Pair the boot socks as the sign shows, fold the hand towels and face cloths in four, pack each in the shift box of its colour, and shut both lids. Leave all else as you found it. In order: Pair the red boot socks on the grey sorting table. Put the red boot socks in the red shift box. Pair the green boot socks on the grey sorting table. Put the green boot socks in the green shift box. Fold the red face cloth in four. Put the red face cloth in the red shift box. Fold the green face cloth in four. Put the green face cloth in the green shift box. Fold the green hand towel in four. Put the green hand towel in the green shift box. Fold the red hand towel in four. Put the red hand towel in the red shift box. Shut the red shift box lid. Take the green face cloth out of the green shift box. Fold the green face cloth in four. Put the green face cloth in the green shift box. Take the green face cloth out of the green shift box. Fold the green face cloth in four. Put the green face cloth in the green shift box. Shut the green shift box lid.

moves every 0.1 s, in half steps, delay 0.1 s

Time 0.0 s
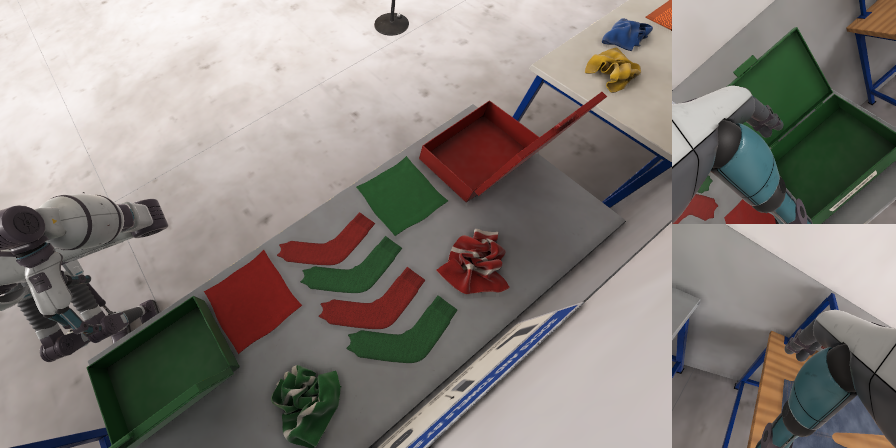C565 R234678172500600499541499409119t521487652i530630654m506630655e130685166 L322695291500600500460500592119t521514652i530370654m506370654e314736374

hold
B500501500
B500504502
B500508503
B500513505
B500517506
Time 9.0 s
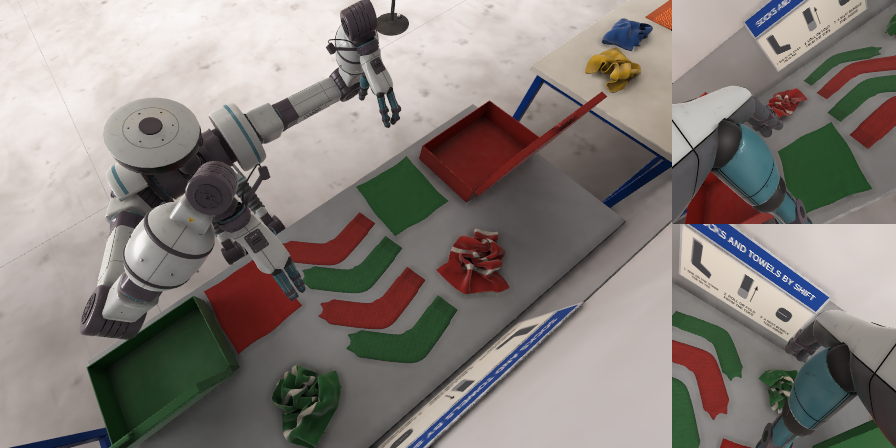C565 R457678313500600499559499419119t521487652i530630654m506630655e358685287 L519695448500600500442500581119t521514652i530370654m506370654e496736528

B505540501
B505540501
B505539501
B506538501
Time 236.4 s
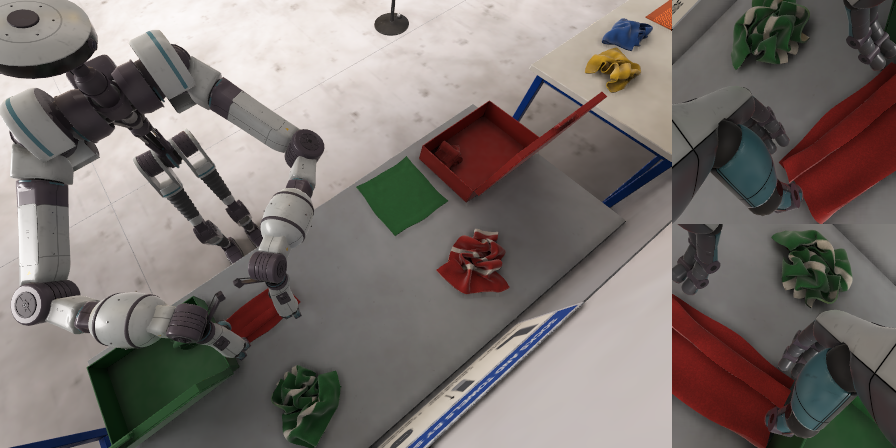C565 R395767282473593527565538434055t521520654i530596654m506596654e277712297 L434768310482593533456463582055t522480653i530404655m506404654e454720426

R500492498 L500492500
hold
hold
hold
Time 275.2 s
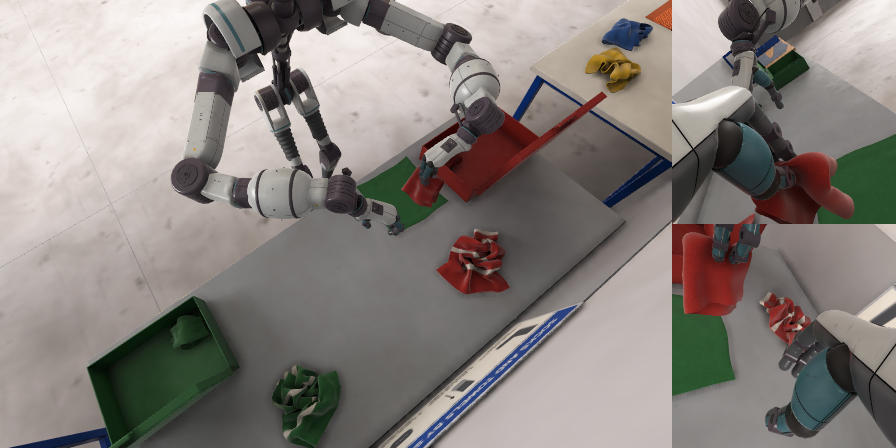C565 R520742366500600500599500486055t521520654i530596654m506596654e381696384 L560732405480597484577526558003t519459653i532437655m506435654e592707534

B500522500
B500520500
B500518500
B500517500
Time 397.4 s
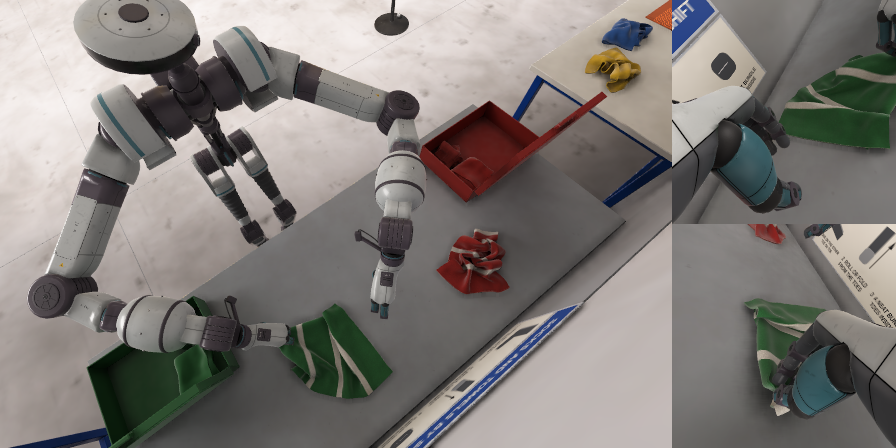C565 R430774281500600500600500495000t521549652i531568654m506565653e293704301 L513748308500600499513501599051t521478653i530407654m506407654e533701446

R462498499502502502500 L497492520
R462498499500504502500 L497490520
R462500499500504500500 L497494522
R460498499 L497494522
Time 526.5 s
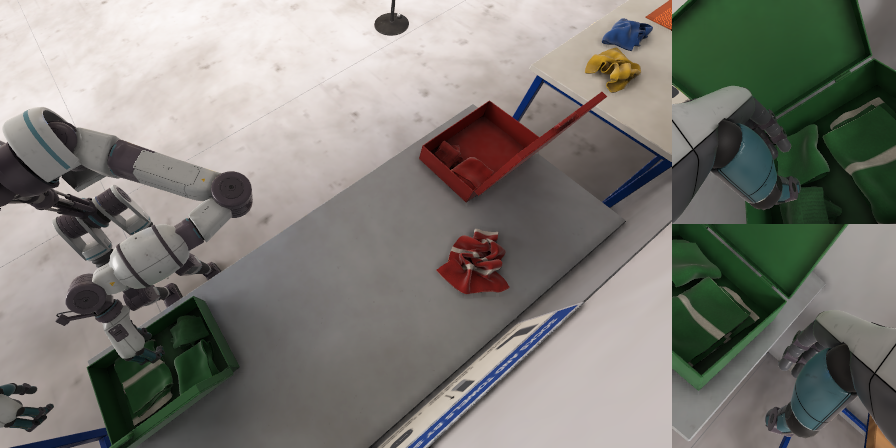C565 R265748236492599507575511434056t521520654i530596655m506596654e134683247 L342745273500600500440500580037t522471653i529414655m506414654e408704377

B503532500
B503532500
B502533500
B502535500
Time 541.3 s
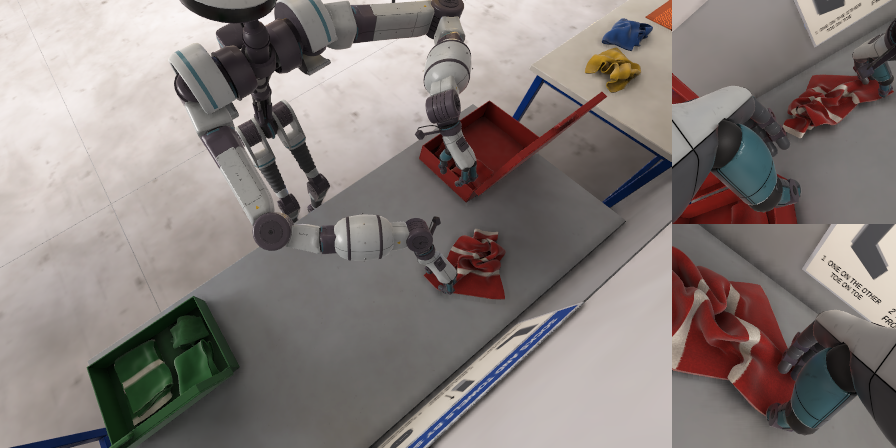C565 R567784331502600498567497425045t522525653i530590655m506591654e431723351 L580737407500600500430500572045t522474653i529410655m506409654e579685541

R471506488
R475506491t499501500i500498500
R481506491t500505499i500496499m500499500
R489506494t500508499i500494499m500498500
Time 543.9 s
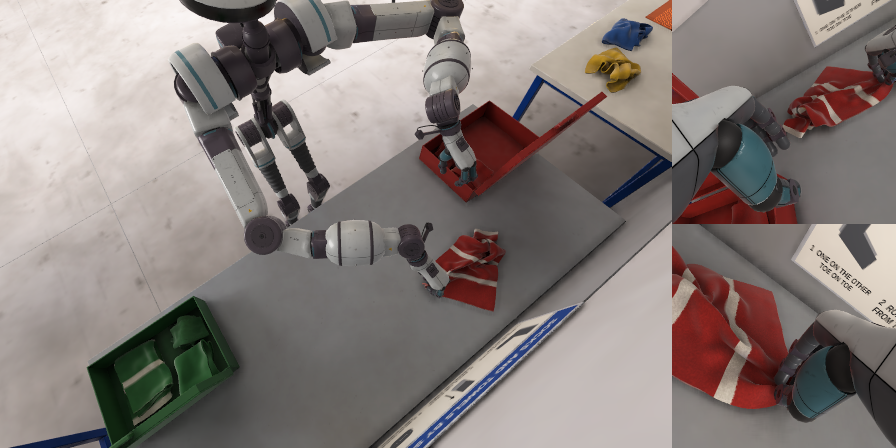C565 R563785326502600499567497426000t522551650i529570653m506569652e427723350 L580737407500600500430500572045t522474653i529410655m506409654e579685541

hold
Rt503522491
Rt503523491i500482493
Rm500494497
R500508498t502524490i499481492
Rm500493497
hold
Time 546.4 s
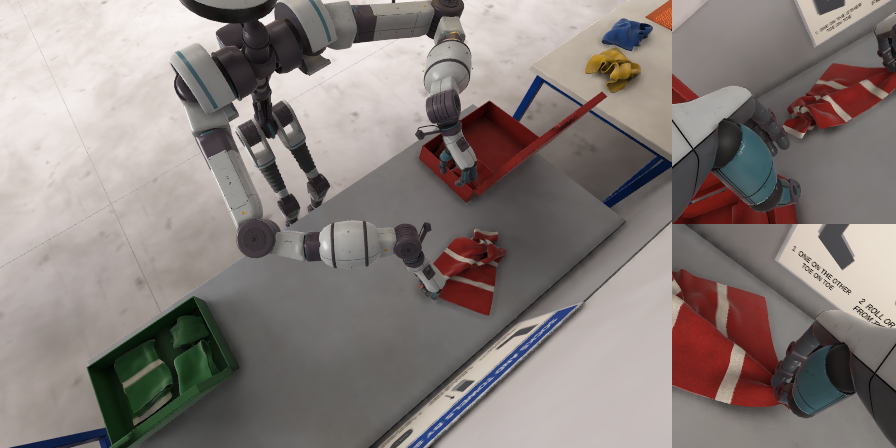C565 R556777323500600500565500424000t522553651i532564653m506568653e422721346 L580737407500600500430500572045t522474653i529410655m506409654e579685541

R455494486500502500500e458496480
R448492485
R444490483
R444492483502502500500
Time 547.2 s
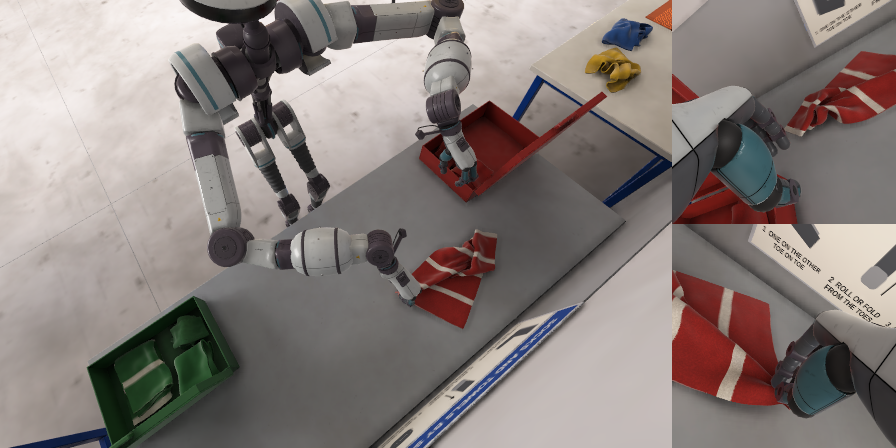C565 R533773316500600499563499422000t522553651i532564653m506568653e400719338 L580737407500600500430500572045t522474653i529410655m506409654e579685541

R442502480e447498491
R444498479500502500500e447496491
R444500479e446496493
R444500479502502500500e446494495
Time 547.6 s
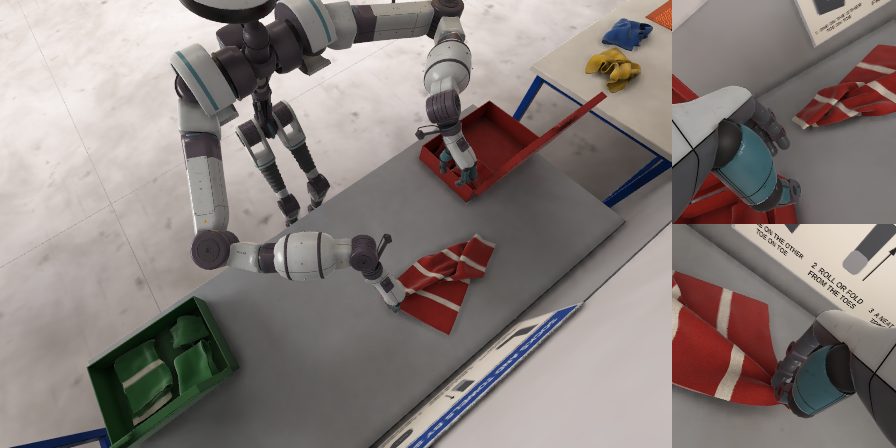C565 R521773311500600499562499421000t522553651i532564653m506568653e388719337 L580737407500600500430500572045t522474653i529410655m506409654e579685541

R444500479502502500500e448492495
R444502479e448492495
R444500479500502500500
R445498477
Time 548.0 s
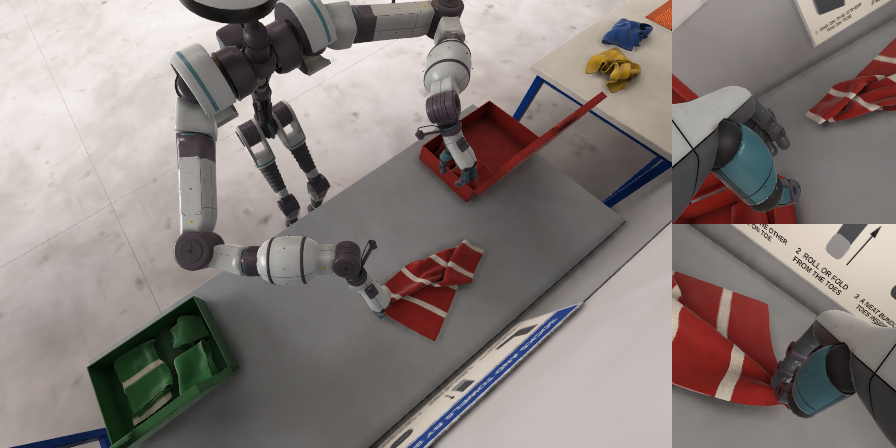C565 R509773307500600500561500421000t522553651i532564653m506568653e376717336 L580737407500600500430500572045t522474653i529410655m506409654e579685541

R448500479500502502500
R456500480
R470500486502502500500
R479500489
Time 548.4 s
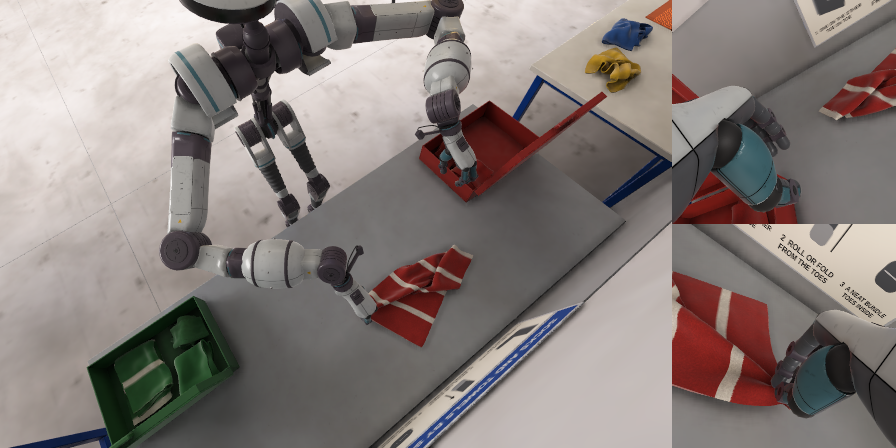C565 R500773302500600500560500420000t522553651i532564653m506568653e368716336 L580737407500600500430500572045t522474653i529410655m506409654e579685541

R491502495
hold
hold
hold
hold
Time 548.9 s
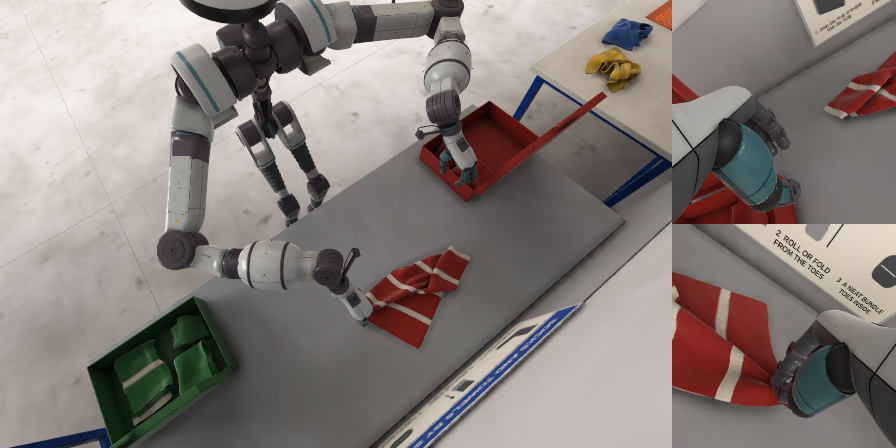C565 R499773302500600500559500420000t522553651i532564653m506568653e367716336 L580737407500600500430500572045t522474653i529410655m506409654e579685541

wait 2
R499504504 L501506490500498500500
R497510508 L505512478500494502500
R496516512 L508520467502494502500
R498520512498500500500e496502501 L511524459502494500500e508512453
R498522512 L512526455502492500500
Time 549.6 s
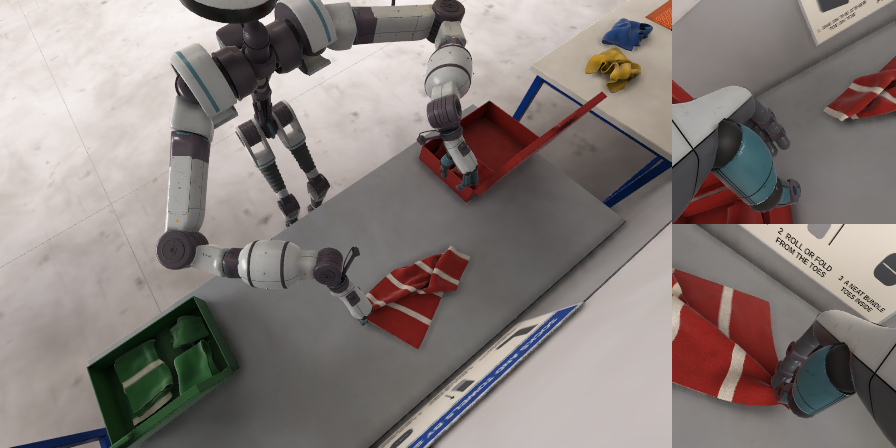C565 R498776304500600500560500420000t522553651i532564653m506568653e366717336 L581740402499600501428499569045t522474653i529410655m506409654e581688533

R496520512 L512524457502492502500
R496518514 L509524461502492502500
R498514512 L508518467500494500500
R499512510 L507514475500496500500
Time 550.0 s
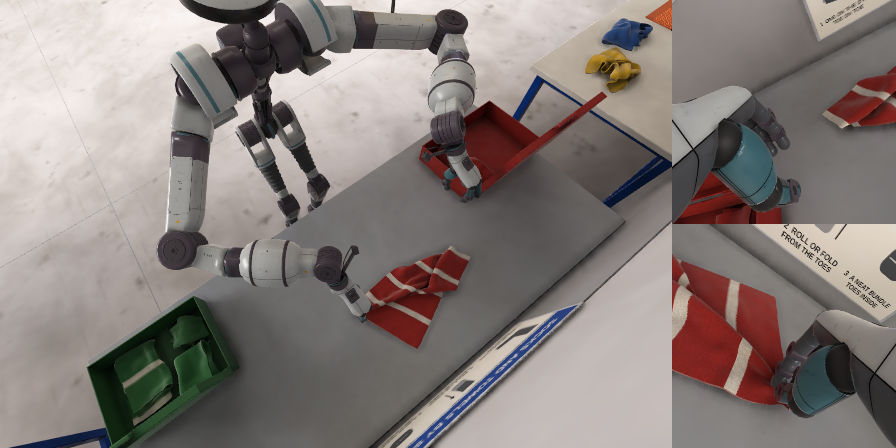C565 R498780306500600499560500420000t522553651i532564653m506568653e366719337 L583745393497600502424496565045t522474653i529410655m506409654e581692523

R499508508 L504510484500496500500
R499504504 L501506492
hold
L500500500
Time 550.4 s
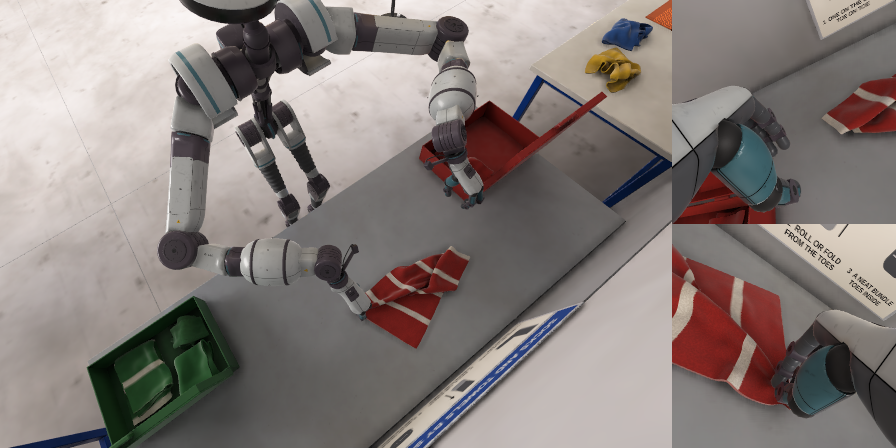C565 R498781307500600499560500420000t522553651i532564653m506568653e365719338 L584747390497600502423496563045t522474653i529410655m506409654e581693521

hold
Rt503523490 L500500498
R500498500t501511495i498493496m500499498 L504506488
R500494498t500488502i499511501m500513501 L509510477500498500500
R503486496t499475503i499519502m500515501 L511518465502494500500
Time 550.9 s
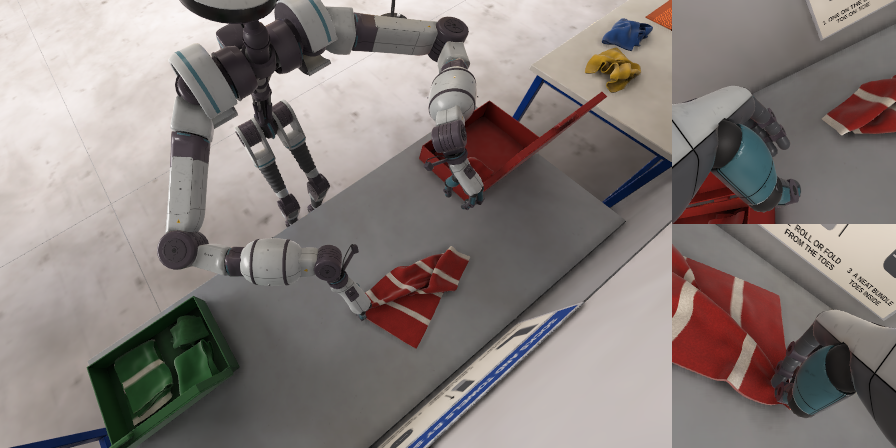C565 R498781307500600499560500420000t522553650i531566653m505570653e365719337 L585748388497600502422496563045t522474653i529410655m506409654e581694518

R504476497t500471503i500519501m501521501 L512524455502492502500
R505466495502498500500i499518501m500514501 L510526451502492502500
R507460493502496500500t500491500 L510526453504492503500e497510443
R513458490500492500500 L510526453503490504500
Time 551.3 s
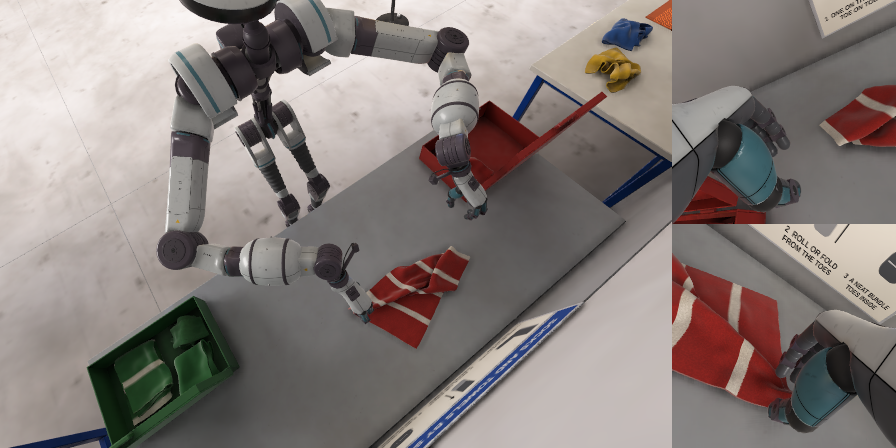C565 R498775307500600500560500420042t522526653i531587655m506590654e366717336 L587753379495600504419494559045t522474653i529410655m506409654e581698507

R518464486500490500500 L510524453501490504500
R527470479500488500500 L510522457502492502500
R538474475500488498500e530480490 L509518463502494502500
R542480471500488498500 L508516469502494502500
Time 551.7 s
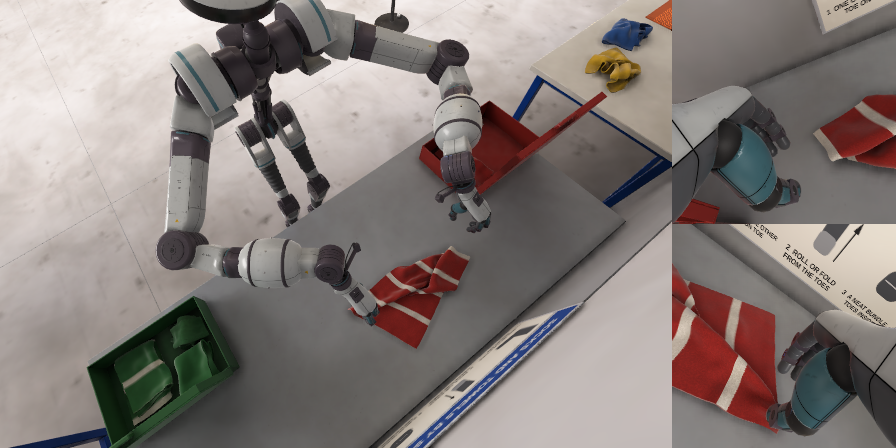C565 R503768303500600500566500425045t522525653i530590655m506591655e371713334 L589758370491599506416489553045t522474653i529410655m506409654e579700496

R544482472500488500500 L506514473
R544486472500488500500 L505512476500496500500
R546486470500488498500 L505510478500494502500
R544492470500488498500 L505510478502494502500
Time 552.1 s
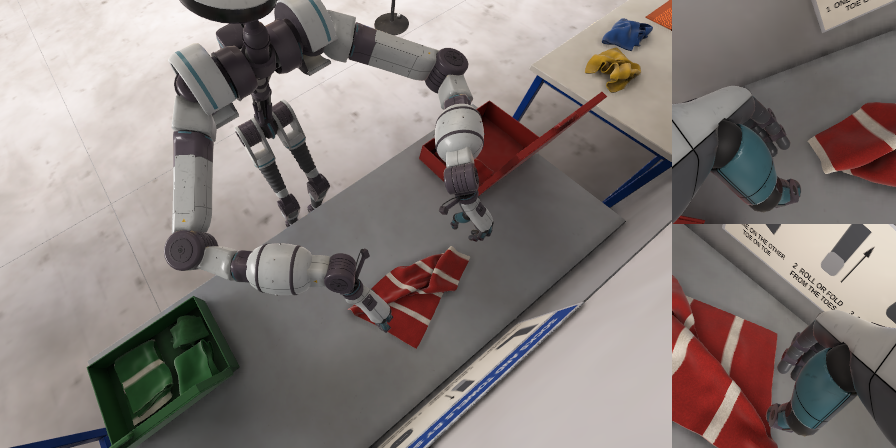C565 R513764297500600500573500432045t522525653i530590655m506591655e380711333 L591761364489599506414488550045t522474653i529410655m506409654e578702489

R544496470500488500500 L505512478502496502500
R545498468498488500500 L505512478502496502500
R545500468498486498500e546490500 L505510478500496502500
R542506469498486498500e546490500 L505510480500496502500
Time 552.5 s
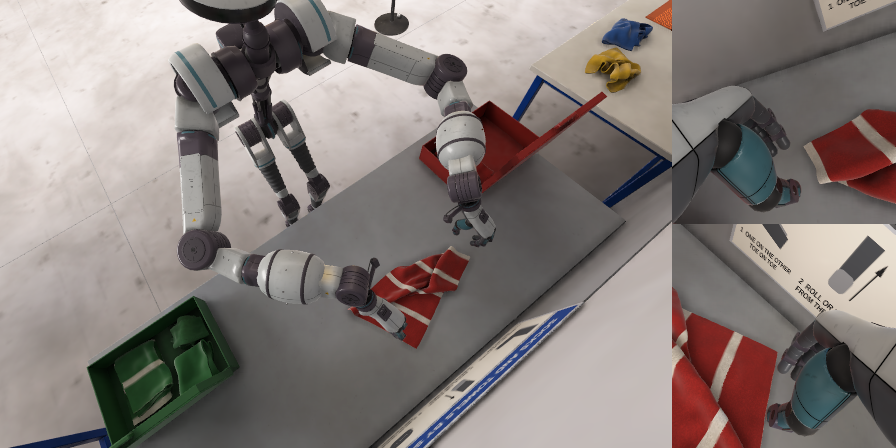C565 R523763290500600500579501439045t522525653i530590655m506591655e391709333 L592763359487599507413485547045t522474653i529410655m506409654e576703483

R542508469498486498500 L504508482502496502500
R538512473500488500500 L502508486502496502500
R534510474500490500500 L504506488500496500500
R525506481498492498500 L503504492
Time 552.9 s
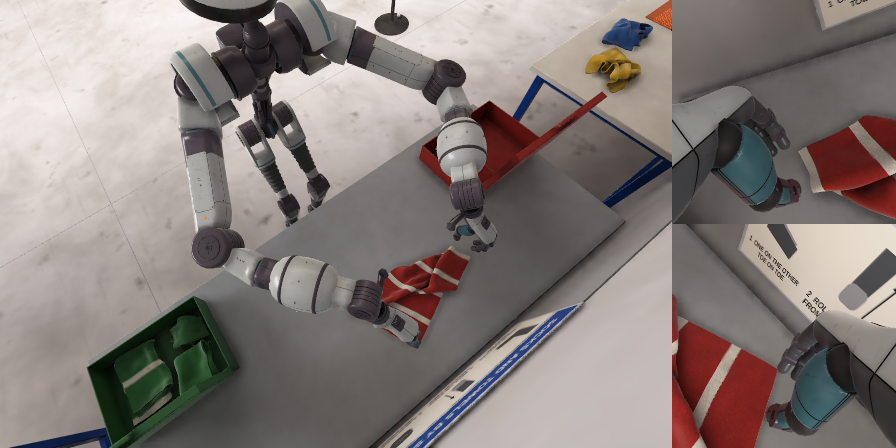C565 R531765284499600501585501447045t522525653i530590655m506591655e402708334 L592765356485599508412483544045t522474653i529410655m506409654e575704479

R516506488498494498500 L501504494500498500500
R507504495
hold
hold
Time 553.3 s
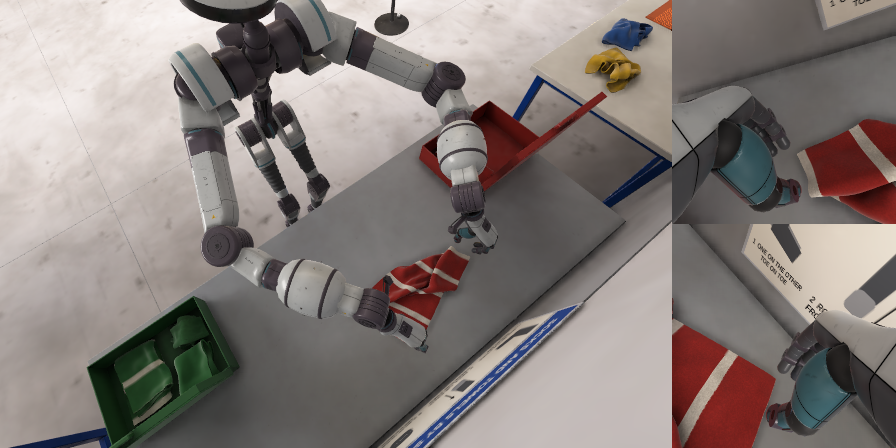C565 R534766282500600500587500450045t522525653i530590655m506591655e404708335 L593766355485599507411483543045t522474653i529410655m506409654e575704478

hold
L499506496502502502500
L496512487e496498485
L492520481501504504500e494500481
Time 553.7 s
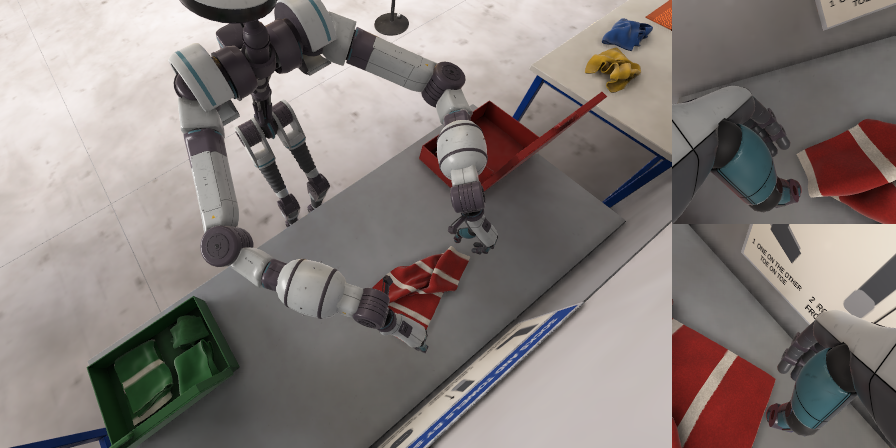C565 R534766282500600500587500450045t522525653i530590655m506591655e404709335 L592767354484598508412482543045t522474653i529410655m506409654e574704477

L493526477503504504500
L495532479503506506500
L494532483503506506500
L497534492501504504500
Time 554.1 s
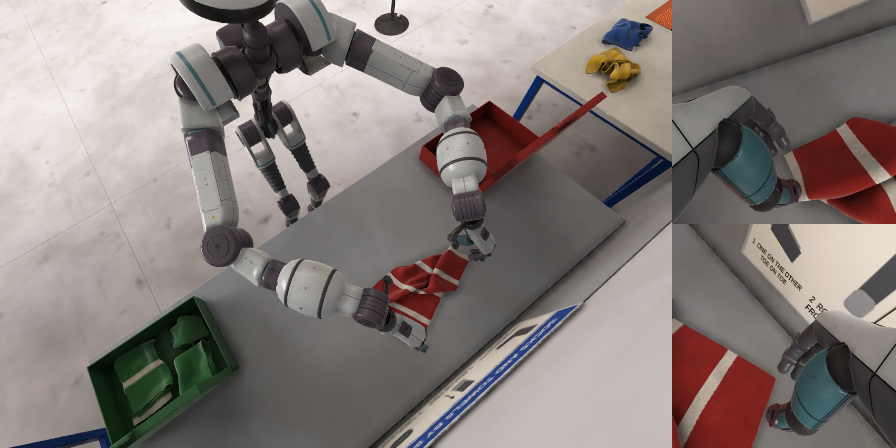C565 R534767282500600500587500450045t522525653i530590655m506591655e404709335 L591772350480597511414477546045t522474653i529410655m506409654e572706471

L499534496500502502500
R500500500 L502532500
L500528500
L500522500500500500500
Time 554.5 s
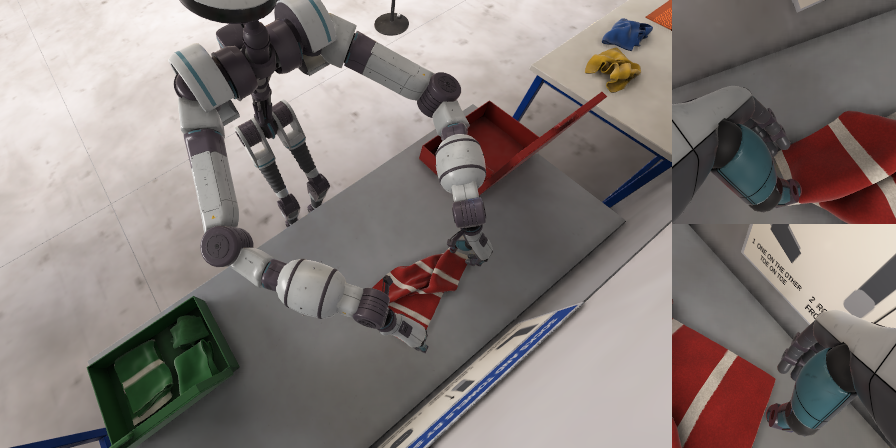C565 R534766282500600500587500450045t522525653i530590655m506591655e404709335 L591779349479597512415476547045t522474653i529410655m506409654e570709470

L500516500
hold
hold
hold
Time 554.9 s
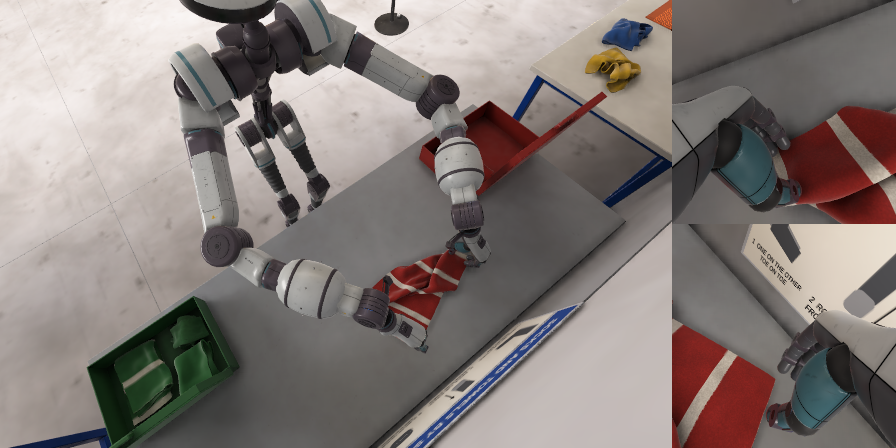C565 R534767282500600500587500450045t522525653i530590655m506591655e404709335 L591782349479597512415476547045t522474653i529410655m506409654e570710470

L500502500
hold
L498504500
L498504500
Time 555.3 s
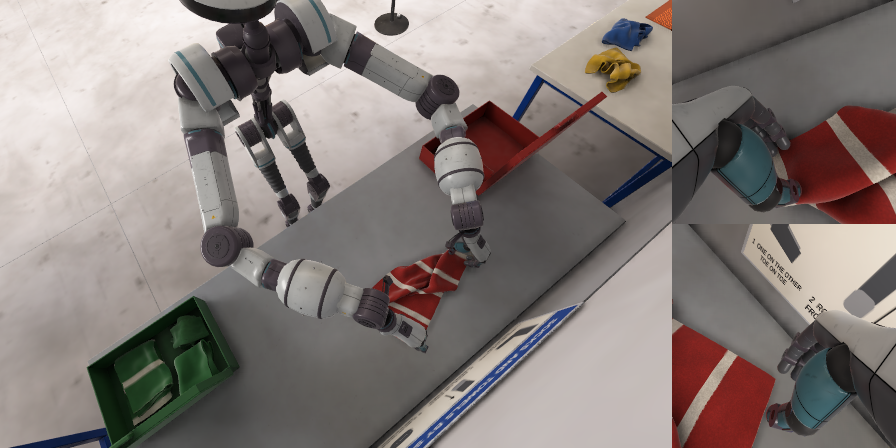C565 R534767282500600500587500450045t522525653i530590655m506591655e404709335 L591782349479597512415476547045t522474653i529410655m506409654e570710470

L498504500
L500504500
L500504502
L498504502
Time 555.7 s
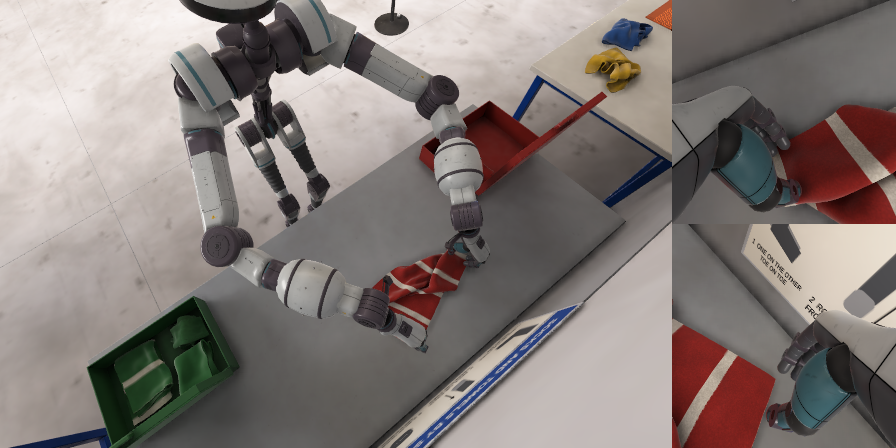C565 R534767282500600500587500450045t522525653i530590655m506591655e404709335 L590783349479597512415476547045t522474653i529410655m506409654e570711470

hold
L500502500
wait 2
Li501499500
hold
L504502499
L509504495
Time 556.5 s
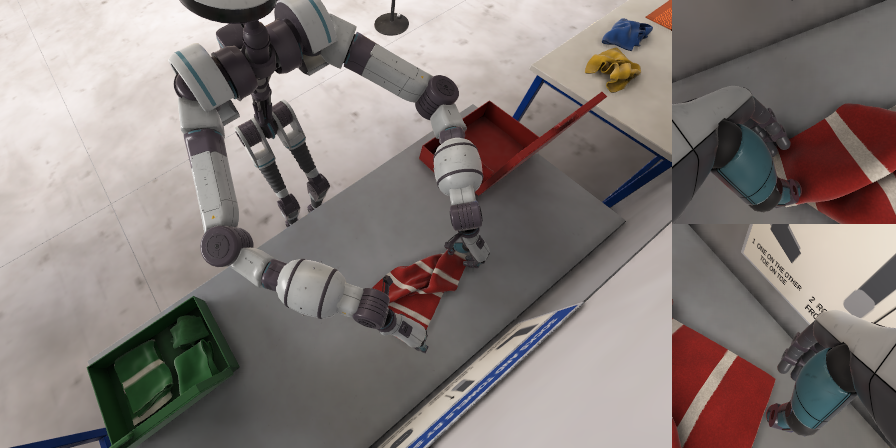C565 R534767282500600500587500450045t522525653i530590655m506591655e404709335 L590784349479597512415476547045t522474653i530410654m506409654e570711470

L515504490
L520504486
L526506485
L530508484m500499501
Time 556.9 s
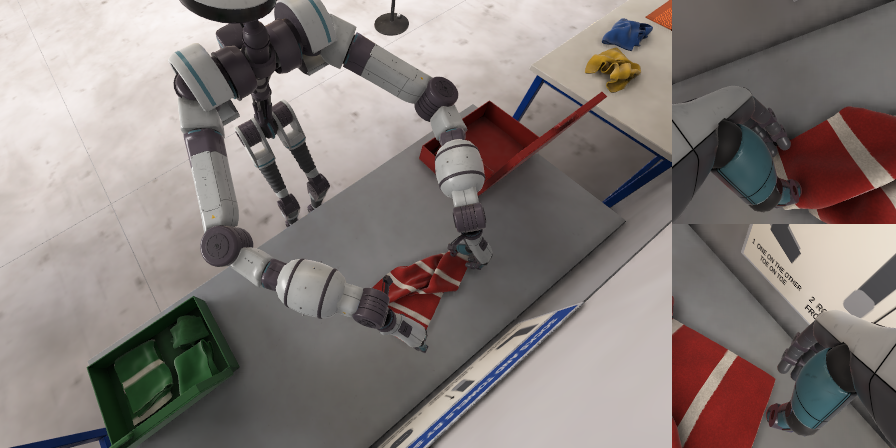C565 R534766282500600500587500450045t522525653i530590655m506591655e404709335 L594784347479597512415475547044t522475653i530411654m506410654e569711467

L535508482i499496501
L537508483
L537510481i499494501m500497501
L535512480i500493501m500496501
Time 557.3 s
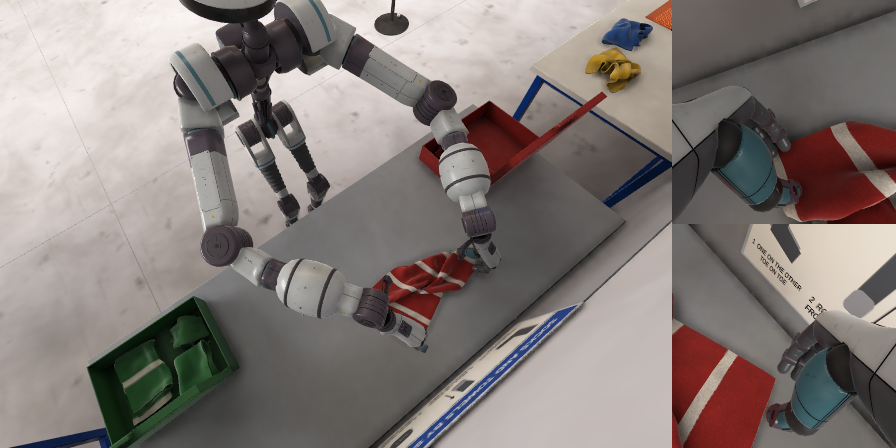C565 R534766282500600500587500450045t522525653i530590655m506591655e404709335 L601784343479597512415476547042t522474653i529413654m506411654e566710461

L535512482i500492501
L530512486i501491502m500495501
L526512487i501490502m500494501
L521512491i501489502
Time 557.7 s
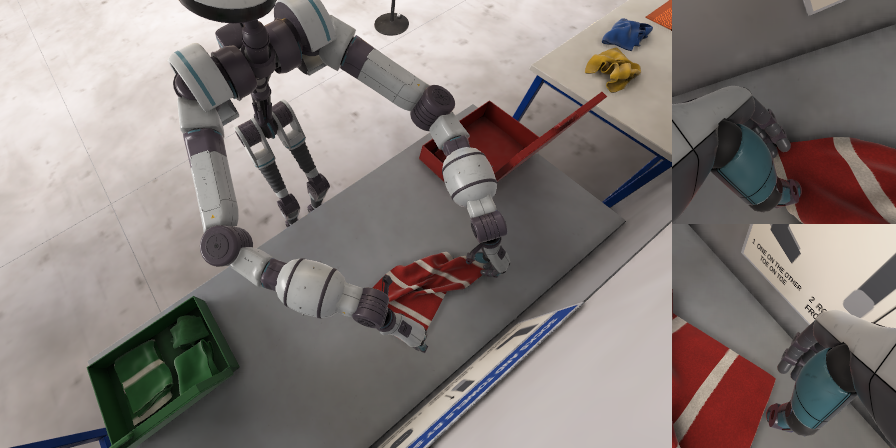C565 R534766282500600500587500450045t522525653i530590655m506591655e404709335 L607784340479597511415476547042t522474653i530414654m506411654e564709455

L517510494i500488502
Li500487502m499495502
L506512499i500487501
Li500487501
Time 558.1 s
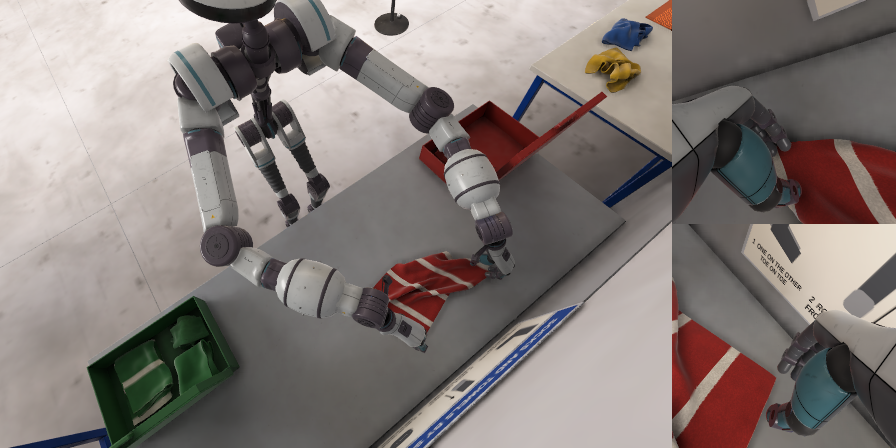C565 R534766282500600500587500450045t522525653i530590655m506591655e404709335 L609784338479597511415476547044t522474653i530412655m506409654e563709454

hold
hold
Li501489501
R506506499 Lm500497501
R512510500 L504514503500500498500
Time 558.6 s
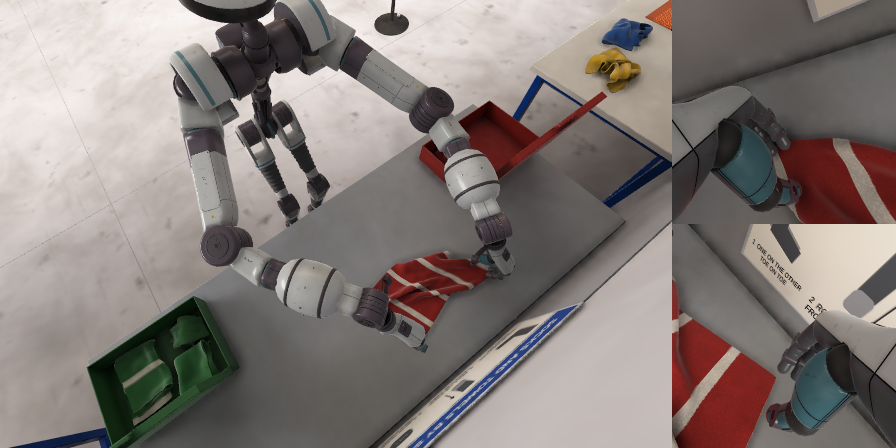C565 R534766282501600500587500450045t522525653i530590655m506591655e404709335 L609784338480597511415477547045t522474653i530409655m505408655e563709454

R518516500500502500500 L504514503499500496500
R524522501500504500500 L502514502499500496500
R526526501498504500500 L502514502499500494500m501498501
R526528501498506500500 L502514502497500492500
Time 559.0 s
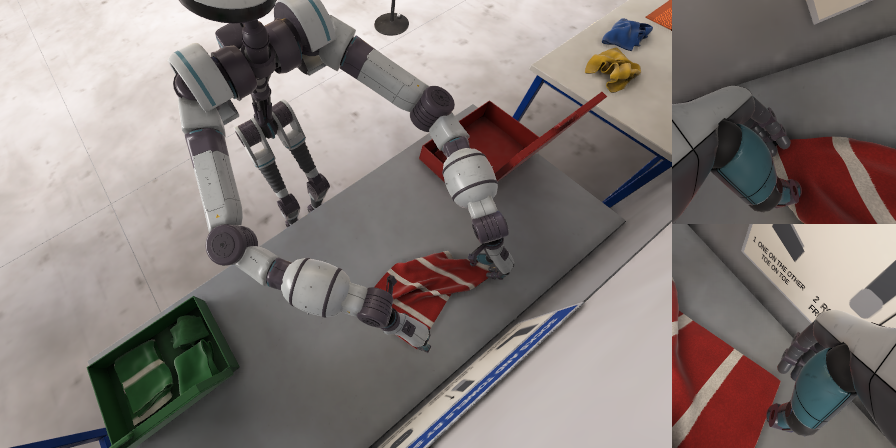C565 R538770282501600500586499448045t522525653i530590655m506591655e409710337 L609784338484598509414482548046t522474653i530408655m506408655e564710457

R522530501498506498500 L502514502497500492500
R518532502498504498500 L502514502497500492500i500492500m500498500
R512534500498504500500 L499514504495498489500i500493500
R512532502e513506506 L499514504494498487500i500495500m500499500
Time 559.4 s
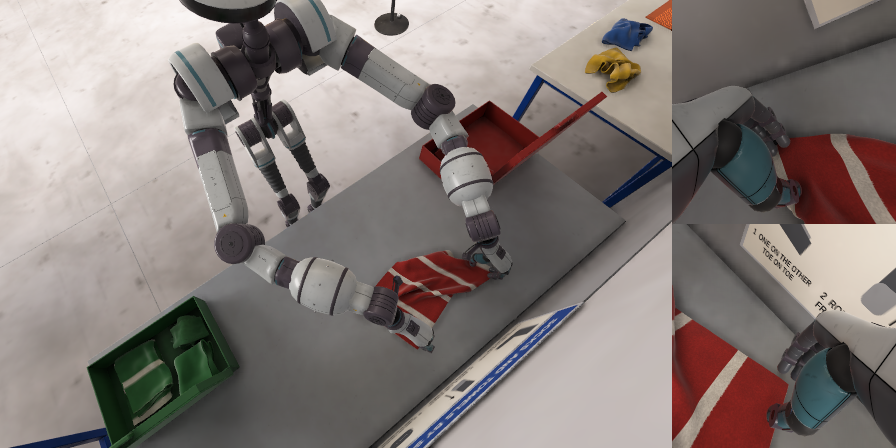C565 R542777283502600499583498445045t522525653i530590655m506591655e413713339 L609785338492600505413491548048t522474653i530405655m506408655e566711461

R510530501500502500500 L499512504493500489500t500499500
R506526499 L500512502495500491500t500495499i500503499m500503499
R504524501500502500500 L500510502497500492500t501489498i499508499m500504499
R502516500 L500510502497500494500t501486498i499510499m500505499
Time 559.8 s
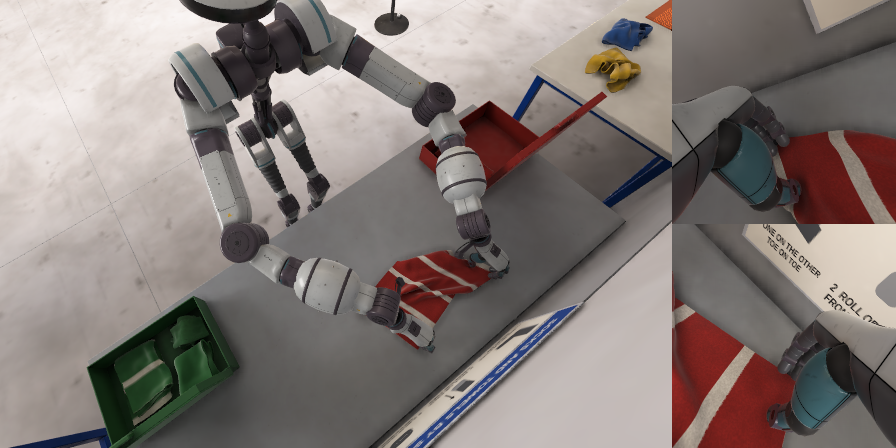C565 R544782283501600499583498444045t522525653i530590655m506591655e415715340 L609786339501600500413501549039t522468652i530409654m506410654e567713464

R500510500 Lt501490498
Lt500495500m500503500
Lt500500501m499503500
Lt499503501i500500501
hold
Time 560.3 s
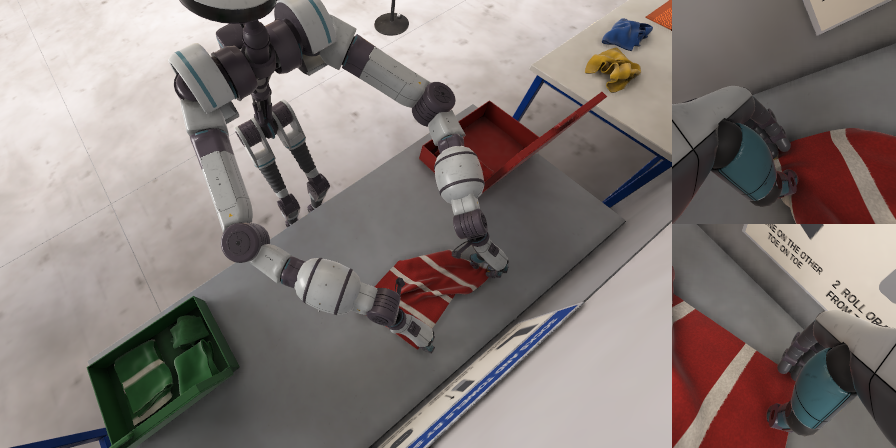C565 R544783283502600499583498444045t522525653i530590655m506591655e415715340 L609786339502600499413502549028t522463652i529414654m505415654e567713465

hold
Lt499503501m500501501
R500504500 Lt499503501
hold
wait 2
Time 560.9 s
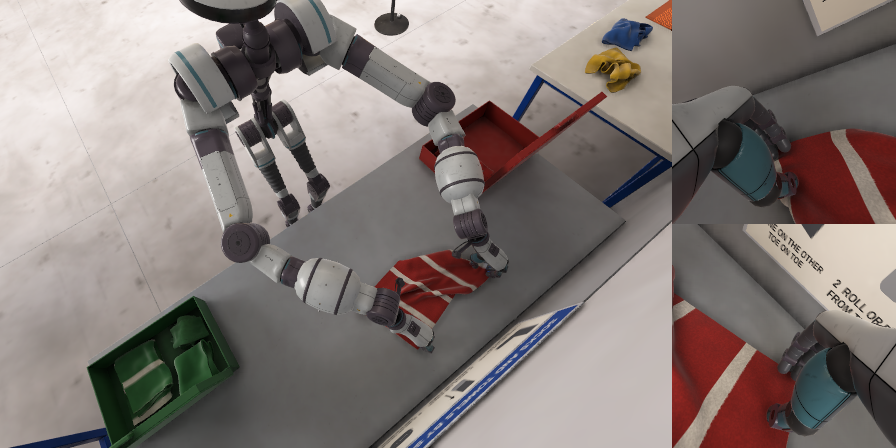C565 R543783283502600499583498444045t522525653i530590655m506591655e415715340 L609786339502600499413502549030t522465652i529414654m505415654e567713465

hold
R502504498
R502508498
R502508500 Lt500502501
R500508500 L498510502
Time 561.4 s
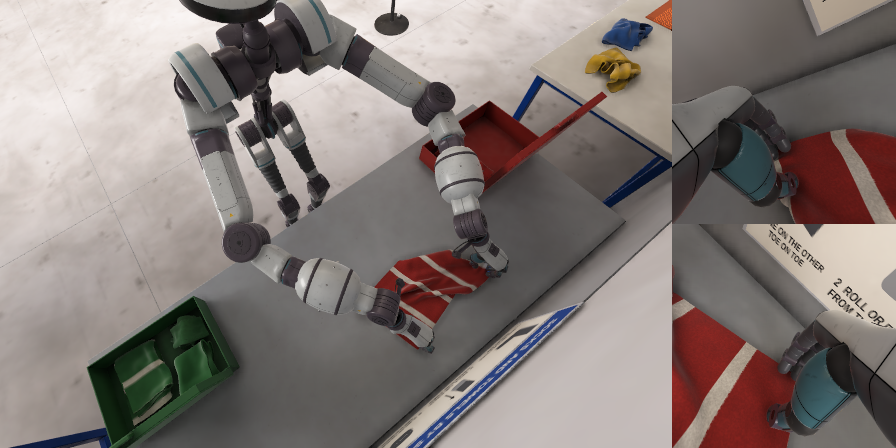C565 R544784283502600499583498444046t521525653i530590655m506591655e415716341 L609786339502600499413502549030t522465652i529414654m505415654e567713465

R500510500t500501500
Rm500499500 Lm500501500
R500510500 L500510500
hold
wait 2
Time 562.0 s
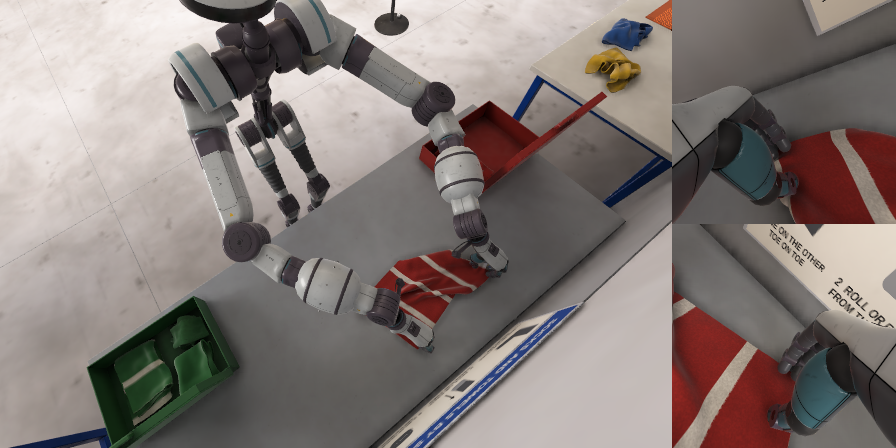C565 R544784283501600499583498444045t521525653i530591655m506591654e416716341 L609786339502600499413502549029t522464653i529413655m505416654e567713465

Rm501500500
hold
Rt501501500
hold
Rt501502500i500498500m500498500 Lt500499500i500502500m500502500
R500510500t500505500i500494500m499495500 Lt501491498i500508499m500505499
R498510500 L498510502t502480494i500515496m501508497
R496510501t500505500i500494500m500495500 Lt503471490i500520494m501511496
Rt501505500i500494500m500495500 L498508502m501509497
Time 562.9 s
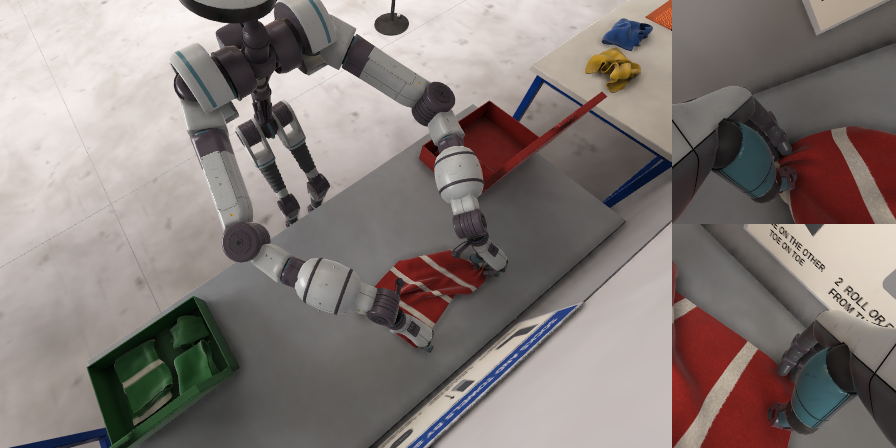C565 R543784283501600499583498444038t521527653i530585655m506586654e415716341 L608786339501600499413502549005t523450649i529425652m506423652e567714465

R498510502t501505500i500494500m500495500 L498506502i500511497m500506499
R496510501t501506500i500494500m500495500 L498508502t501484494i500512497m500505499
R496512501t501506500i500493500m500495500 L498508502i500513496m500505499
R496512501t500506500i500493500m500495500 Lt501483493i500514496m500506499
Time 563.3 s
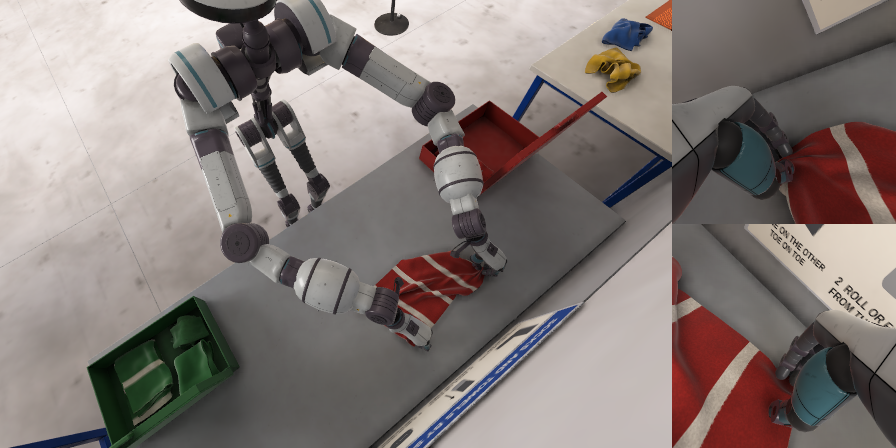C565 R542784284502600499583498444028t521531654i530579655m506580655e414716340 L608786339502600499413502549002t523448649i529425653m506426652e567714466

R496510501t500507500i500493500m500495500 L498510502t501482492i500515495m500507498
Rt501507499i500492499m500495500 L498510502m500507498
R498512500t501508499i500492499m500495500 L498510502502500500500t502481492i500516495m500507498
R496512499t501507499i500493499m500495500 L498512502
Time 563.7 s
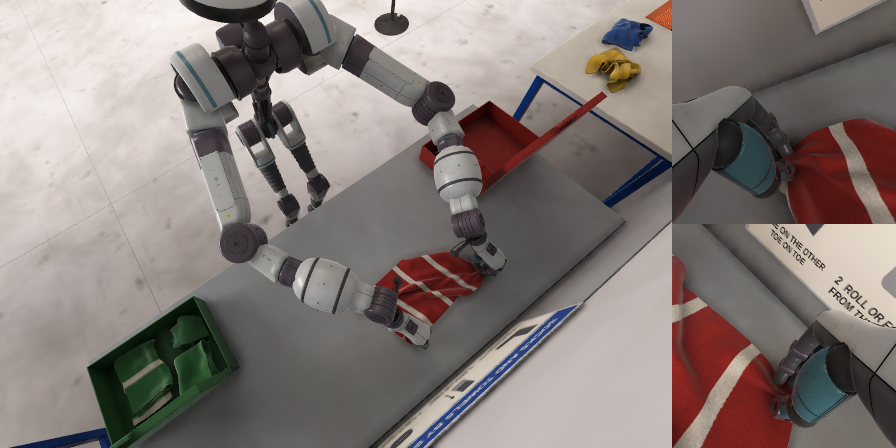C565 R542784284502600499583498444015t521536653i530570655m506574654e413716340 L607786339502600499413502548002t523449649i530425653m506428652e567714466

R496510501i500494500m500495500 L498510502
R496510499t500505500i500495500m500495500 L496510503t501479492m500507498
R496510499t501505500i500494500m500495500 Li499516494
R496510499t500506500m500495500 L498512502i499517494m501507497
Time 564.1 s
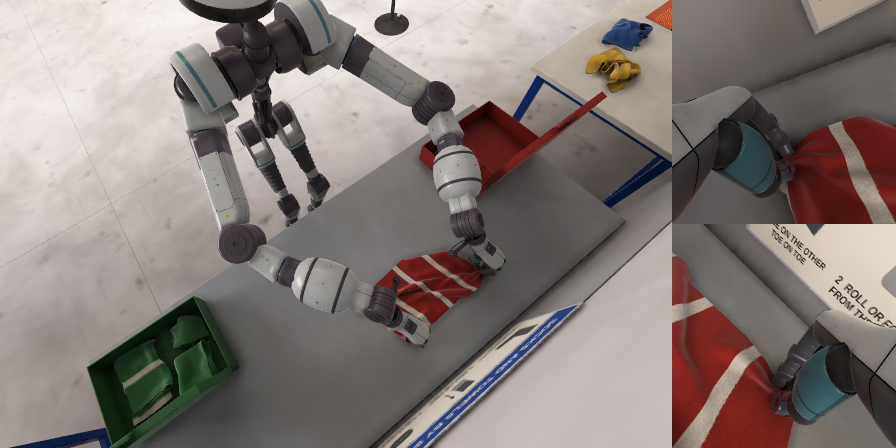C565 R541784285502600499583498444005t521541654i530565656m506568655e412717340 L607786340502600499413502548001t523448650i530425653m506428653e567714467

Rt500507500i500495499m500494500 Lt501478491i499518494m501508497
Rt500503500m500494500 L500510502
Rt500504499m500496499 Lm500509497
Rt501516495i499489496m500495497 Lt502478490i500519493
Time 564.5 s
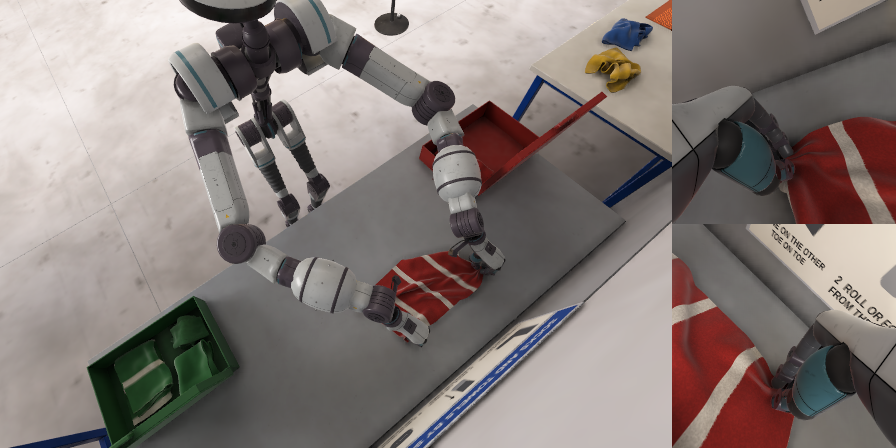C565 R541784285502600499583498444001t521542654i530564655m505565655e411717340 L607786340502600499413502548000t523448651i529426654m506429654e567714467

Rt503528490i498481492m501491494 Lt502477490
R498510500t504536485i498476489m501488493 Li500519493m501509496
Ri500476489m501489494
L500510500
hold
